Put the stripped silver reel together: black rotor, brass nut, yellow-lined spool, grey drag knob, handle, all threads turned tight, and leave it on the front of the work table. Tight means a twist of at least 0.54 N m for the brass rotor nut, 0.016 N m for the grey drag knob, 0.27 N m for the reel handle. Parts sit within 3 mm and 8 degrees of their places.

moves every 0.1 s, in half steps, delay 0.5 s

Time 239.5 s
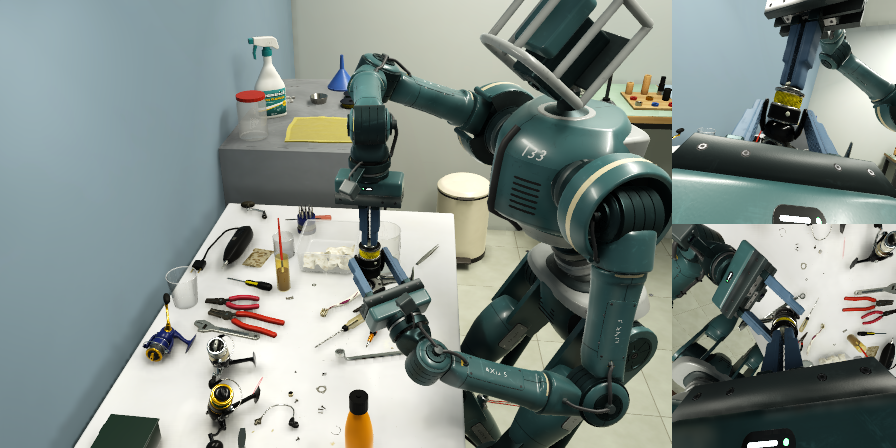C529 R514641485500600501404500527004e520588559 L512649486457456579589494545056e608694444

hold
hold
hold
hold
hold
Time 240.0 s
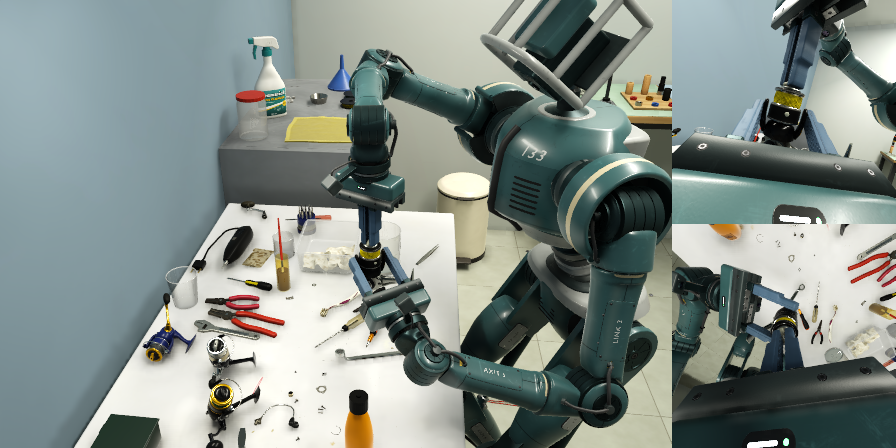C529 R514641484501600501414500551005e520587559 L512650486458456580590494544056e607694444

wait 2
R500500500497452501500
R499502502498406499500
R497502501498390499500
R498502499498390499500
R500502500498388499500
R500502500498388499500
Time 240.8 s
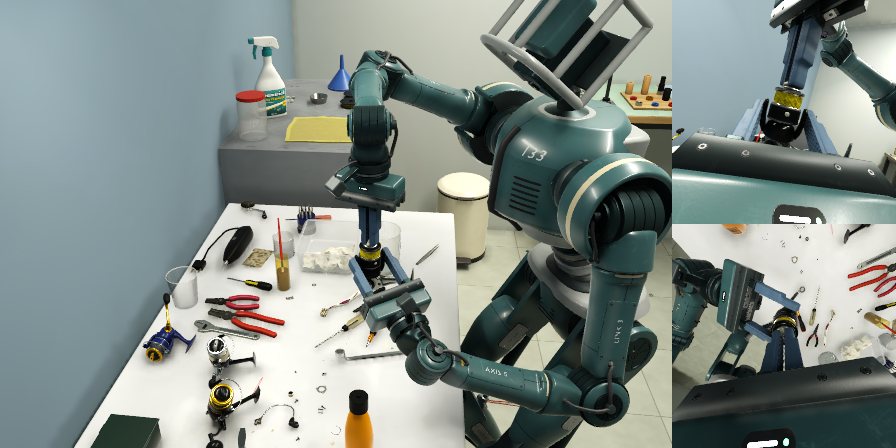C529 R514641485500600501406500535005e520589559 L512650486457456579589494545056e608694444

R500500500498388499500e496512500
R499502502498390499500
R500502500498390499500
R498502499498388499500
R498502499498388499500
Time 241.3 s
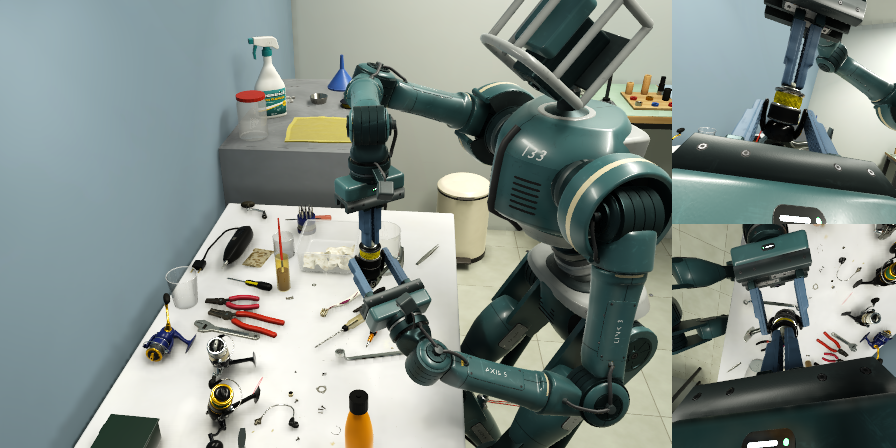C529 R514641485501600501424501435004e517595559 L512650486457456579589494545056e608694444

R499502502498388499500
R499502502498390499500
R500502500498392499500
R500502500498402499500
R500502500498418499500
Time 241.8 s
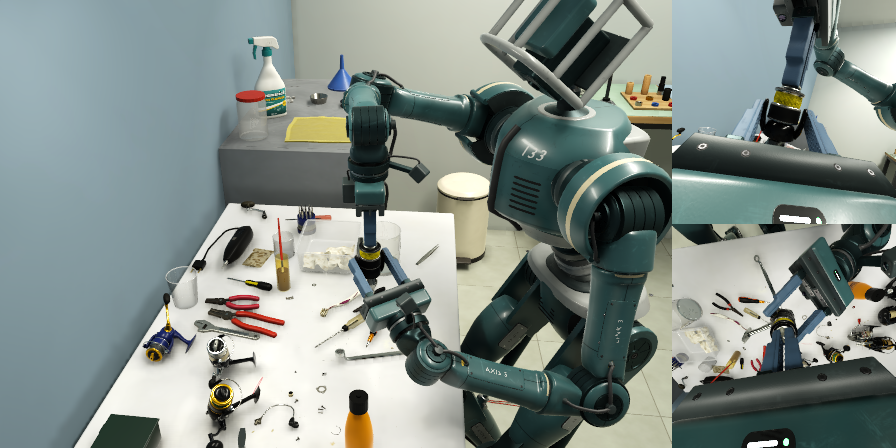C529 R514641485501600501520501402004e516599558 L512650486457456579589494545056e608694444

R500502500500440500500
R500502500500460500500
R498502499499480502500
R497502501499494502500
hold
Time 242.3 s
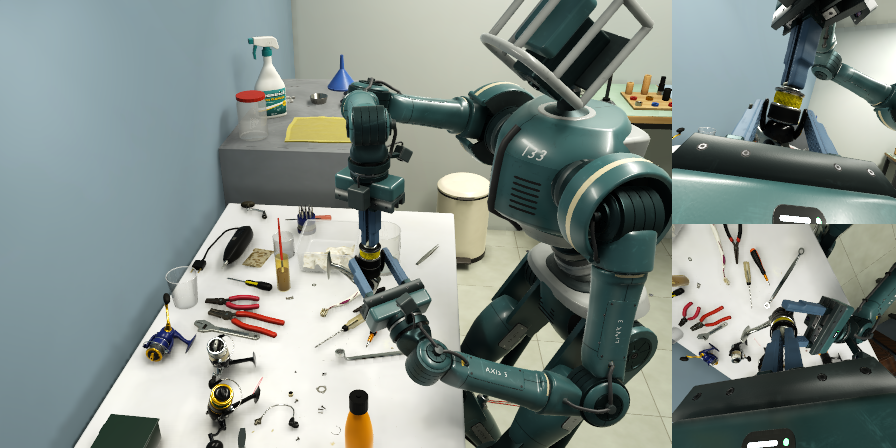C529 R514641485501600501591499459004e515602558 L512650486457456579589494545056e608694444

R500502500
hold
hold
hold
hold
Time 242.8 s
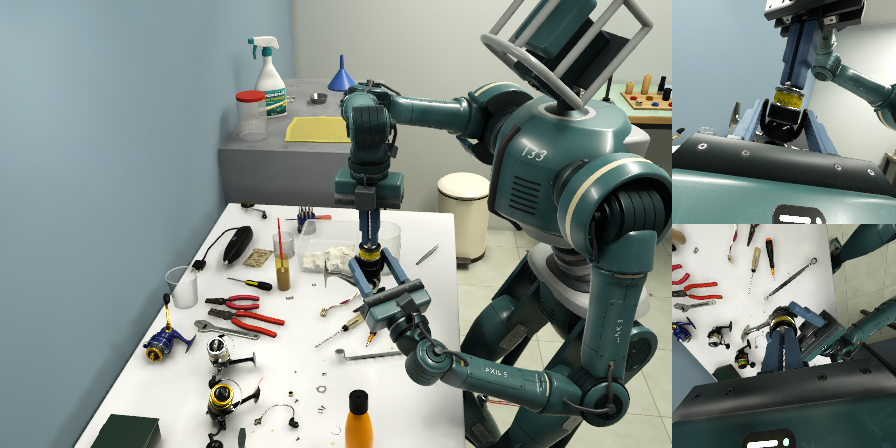C529 R514641485501600501597499477004e515603558 L512650486457456579589494545056e608694444

R500502500500502500530
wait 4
R500500500
R500498500
hold
R500496500
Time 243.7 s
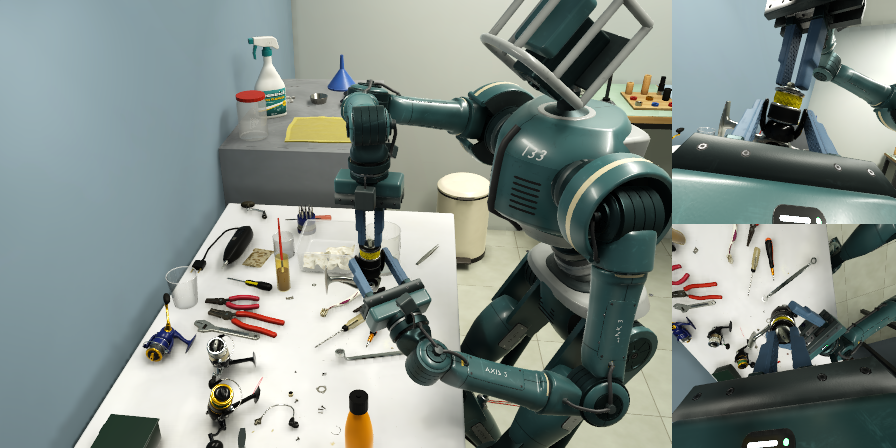C529 R514641485501600501597499476027e515603558 L512650486457456579589494545056e608694444

R500492500
R499482502
R498468508500504500500 L500498500
R491466524499512502492e500476524
R479476550497524501500
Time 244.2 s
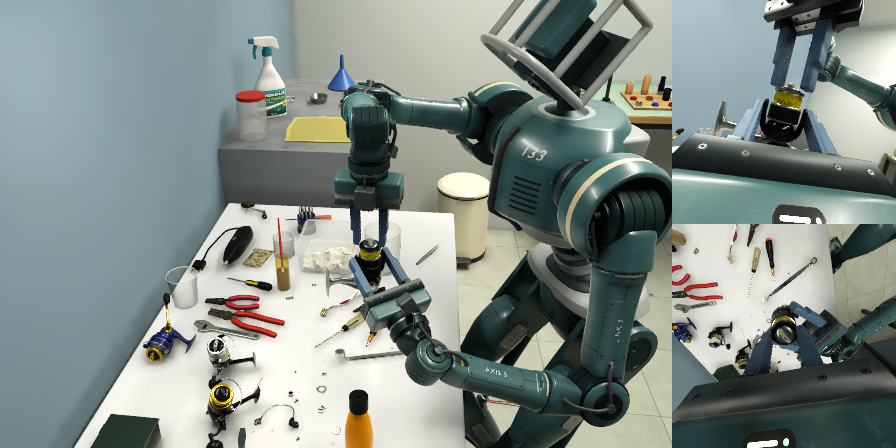C529 R514641485501600501597499476034e515603558 L512650486457455579589494545056e608694445

R466492575494538499500
R457506595494546499500
R452514606494552499500
R449518606493554501500
R446520607495552502500
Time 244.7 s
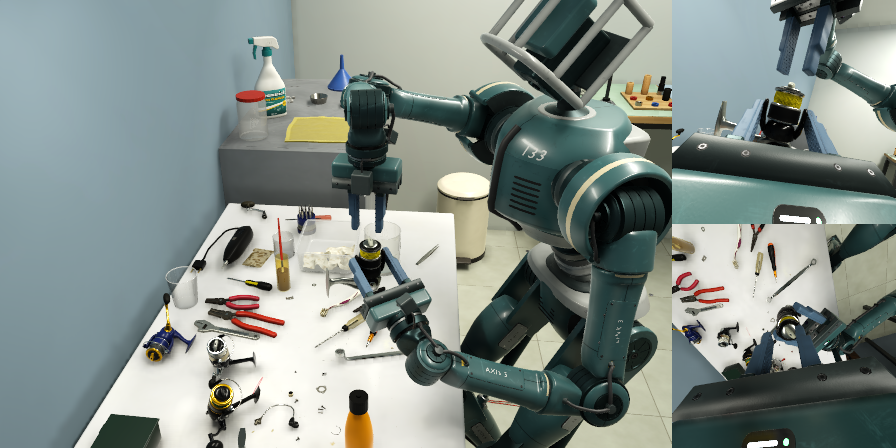C529 R511634491500600500594499467026e515599563 L513649486457455579589494545056e608694445

R443520606495552502500
R441522605495552502500
R441524605494552504500e528518591
R442526603496552505500e532514582
R441528600497552505500e533516571
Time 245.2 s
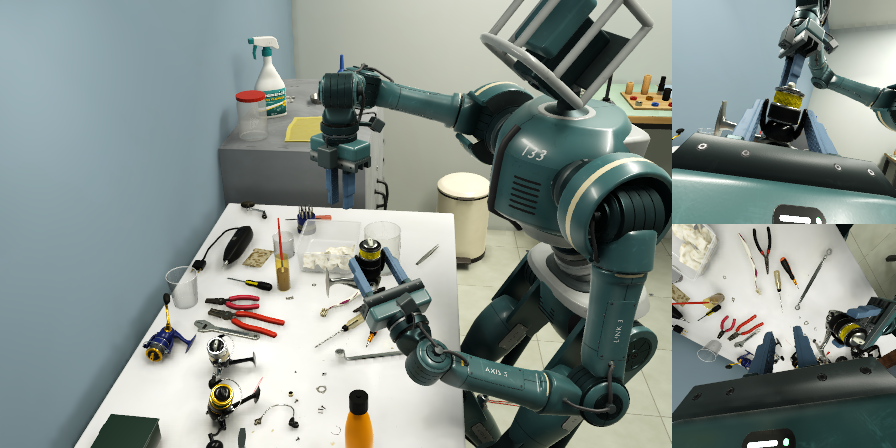C529 R498638519498600493568496427026e513604594 L512650486457455579589494545056e608694445

R440532602497552507500
R442536603497550507500
R442538603497550505500
R443540601497550505500
R445542602498552508500
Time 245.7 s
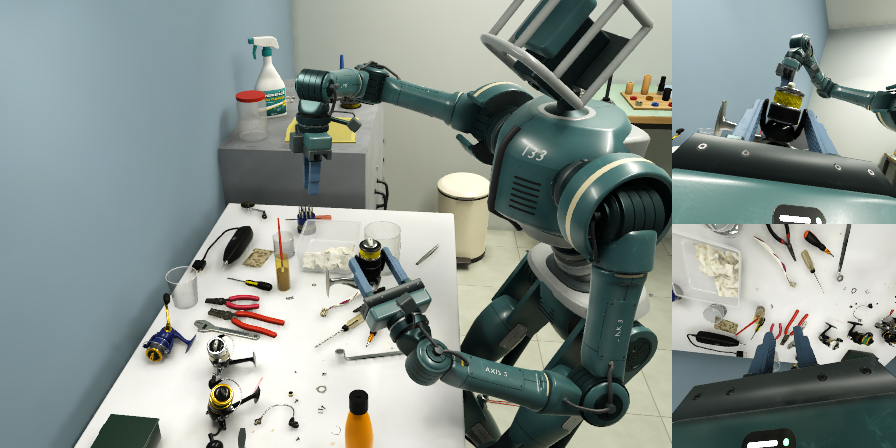C529 R482645548490599490524493403026e521609618 L512650486457455579589494545056e608694444

R447546601500552509500
R449548602501552507500
R454552602501550507500
R455556603503550508500e518514518
R459558605503552508500e513512511
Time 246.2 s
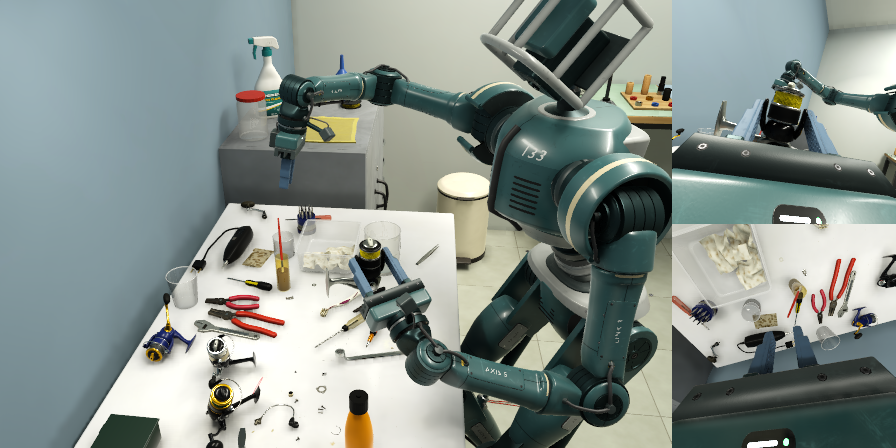C529 R466655576480598495476490404026e530616631 L512650486457455579589494545056e608694444

R462558602503552508500e506512505
R467562602503552508500
R471564602505552509500
R476566602505554507500
R480566597505552507500
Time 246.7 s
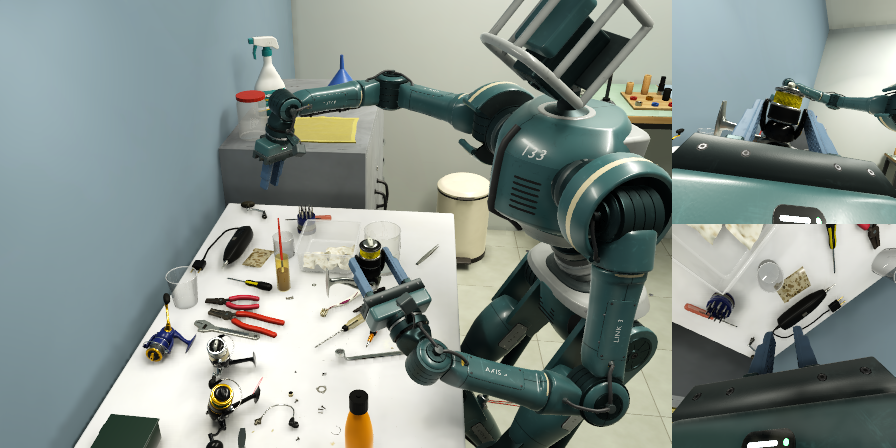C529 R454670605474596507433487427026e535620636 L512650486457455579589494545056e608694445

R484564590506550505500
R489554574505542504500
R493540552503530504500
R496522527504516502500
R497508510
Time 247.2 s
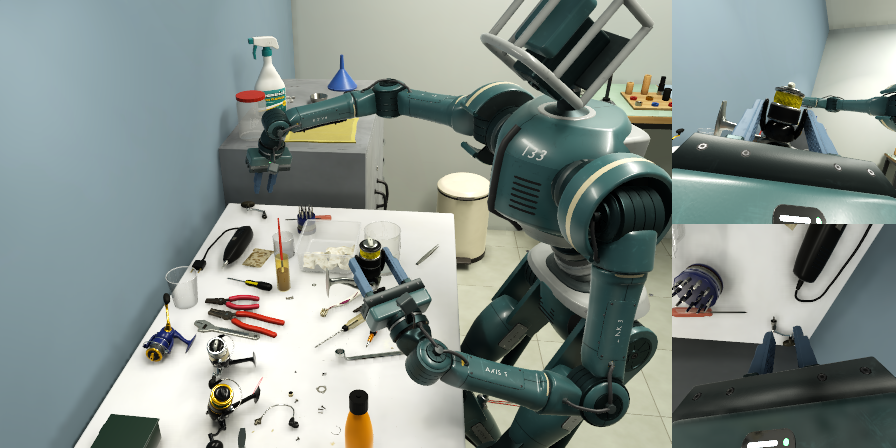C529 R446688634476594524407484468026e533626634 L512650486457455579589494545056e608694445

hold
hold
hold
hold
hold
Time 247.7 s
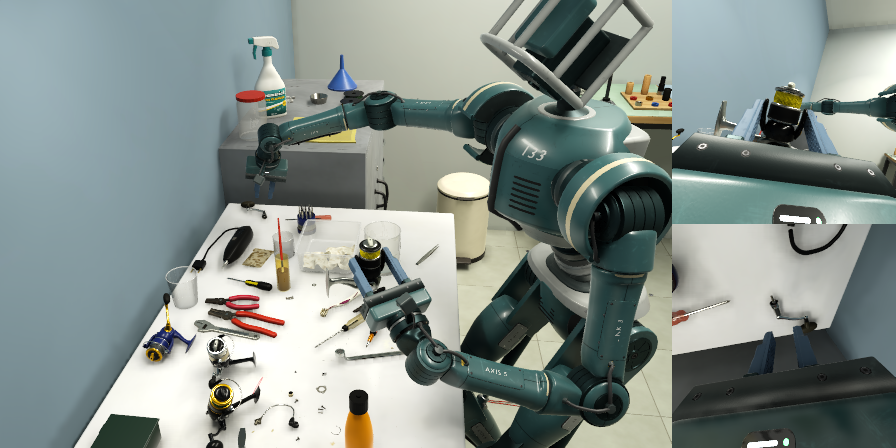C529 R445698647481593532402483491026e529630629 L512650486457455579589494545056e608694445

R501508498498500499496
R500520496496498498500
R498534495497494496500
R498542495497492496500
R500542496497494496500
R501538498499496497500
R499526497
R498516499
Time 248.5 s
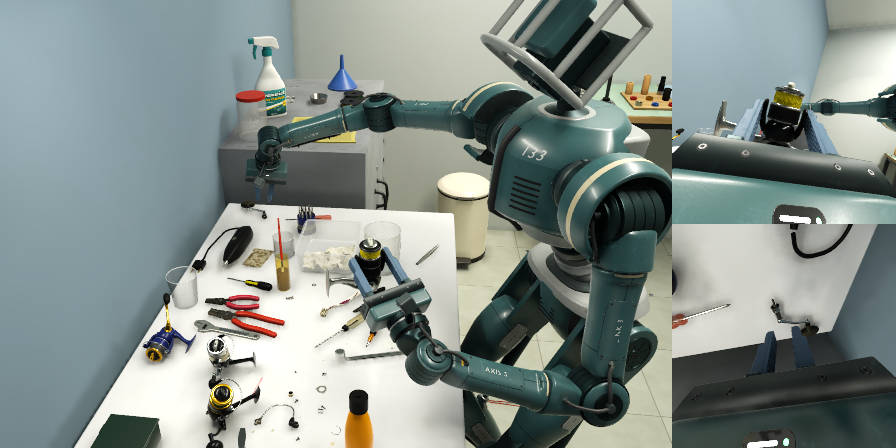C529 R445702646482593530402484489022e528632627 L512650486457455579589494545056e608694445

hold
hold
hold
hold
hold
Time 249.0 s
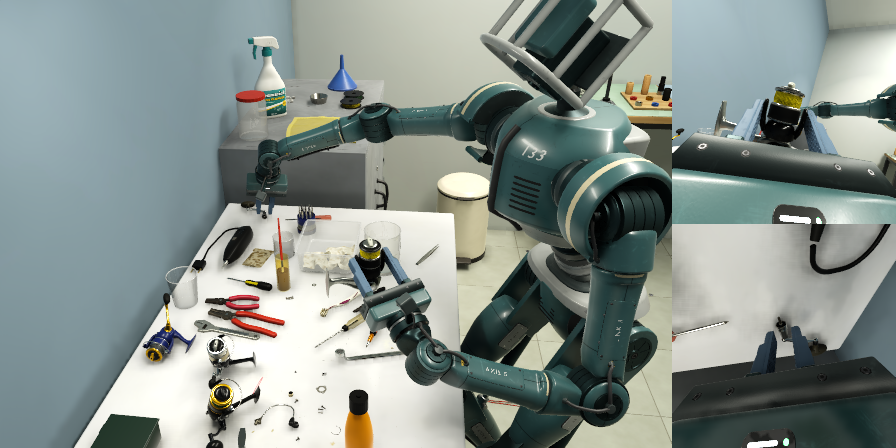C529 R444711645482594529402486486022e526637623 L512650486457455579589494545056e608694445

R500504500
R500510500
R500512500
R500510500
R500510500
R500500500
hold
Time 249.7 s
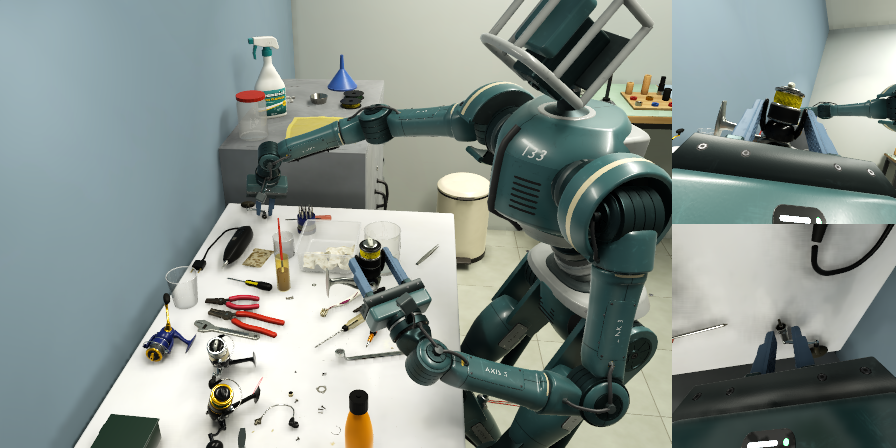C529 R444712645482594529402486486022e525637623 L512650486457455579589494545056e608694445

hold
hold
hold
hold
R500500500500500500478
